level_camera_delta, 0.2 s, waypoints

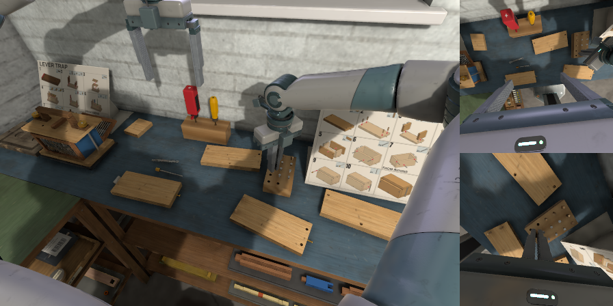R 115 540 479, 0 100 0, 89 0 46, 6. L -150 260 536, 0 100 0, 96 0 -29, 128. Base. Camera 636, -3 70 71, 100 4 0

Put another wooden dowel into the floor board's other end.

R514498445500500500494 L500500500 B500500500
